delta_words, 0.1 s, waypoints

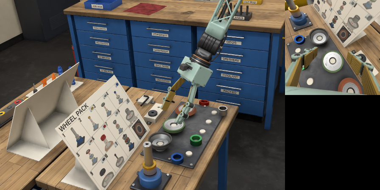R 50 880 1338, -52 82 -25, -43 0 90, 114. Camera 977, -5 50 86, 100 9 0

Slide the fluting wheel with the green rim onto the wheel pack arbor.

R right 2 down 5 away 6 cw 1
